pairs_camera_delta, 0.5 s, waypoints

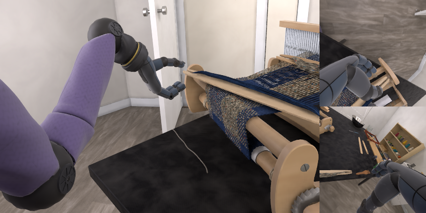R 90 53 -115, 9 92 38, 98 -2 -19, 83, tips 17 -11 104, 26 92 107, 7 92 107. L 45 -74 654, 91 -13 40, 2 -93 -36, 36, tips 17 -14 106, 26 -66 106, 7 -66 106. Camera 313, -10 -92 -38

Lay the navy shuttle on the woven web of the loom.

R: position x=+0 y=+0 z=+0 rotation rx=+0.1 ry=+0.0 rz=-0.1 | L: position x=-56 y=-15 z=-33 rotation rx=+0.0 ry=+0.1 rz=+0.1 thumb thumb_x=+0 thumb_y=+0 thumb_z=+0 index index_x=+0 index_y=-1 index_z=+0 middle middle_x=+0 middle_y=+0 middle_z=+0
